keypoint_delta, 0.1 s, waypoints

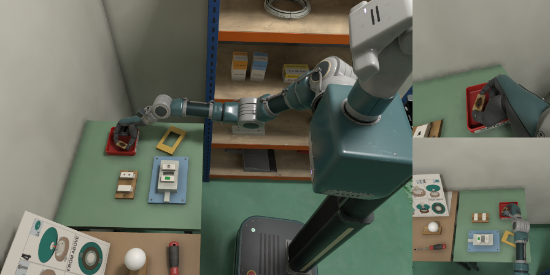R -300 959 662, -33 74 -58, -87 1 50, 24, tips 15 21 124, 15 74 125, 6 45 62, -10 43 56, -22 42 50. Camera 992, 2 81 59, 100 -2 0

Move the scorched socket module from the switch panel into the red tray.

R501500501485499506512499491t500504500i501496500m500500499r500500500l500501500
